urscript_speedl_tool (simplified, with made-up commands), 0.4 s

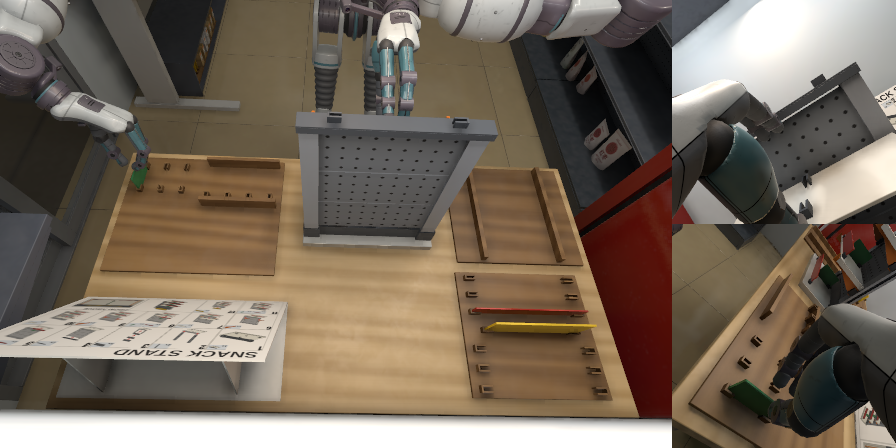R -446 692 519, 2 96 -26, 100 -3 -1, 15, tips 22 40 153, 30 76 155, 6 76 155. L 110 462 467, -1 71 -70, 1 70 71, 119, tips 21 12 152, 30 -128 154, 6 -128 155. Base. Camera 1639, 4 89 46, 100 -4 0

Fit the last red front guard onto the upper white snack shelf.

right: speedl(in_tool([0.000, 0.000, 0.000, 0.00, 0.00, 0.00]), a=5)
right: rq_move(222)
right: set_thumb([0.000, 0.000, 0.000])
right: set_index([0.000, 0.000, 0.000])
right: set_middle([0.000, 0.000, 0.000])
left: speedl(in_tool([-0.001, 0.000, -0.031, -0.10, -0.01, 0.01]), a=5)
left: rq_move(0)
left: set_thumb([0.000, 0.000, 0.000])
left: set_index([0.000, 0.000, 0.000])
left: set_middle([0.000, 0.000, 0.000])
set_base([0.000, 0.000, 0.000])
